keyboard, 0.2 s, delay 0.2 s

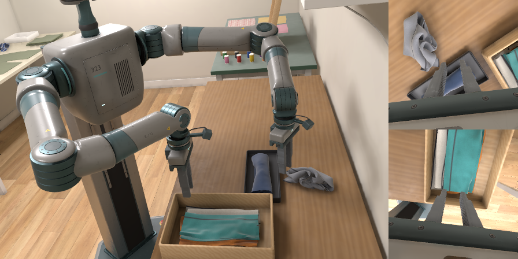R -116 728 894, 0 100 0, -17 0 -99, 32. L 215 778 1022, 0 100 -1, -60 0 -80, 32. Base. Camera 895, -7 50 86, 99 13 0

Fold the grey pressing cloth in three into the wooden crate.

L> d9 f12 w17 e2
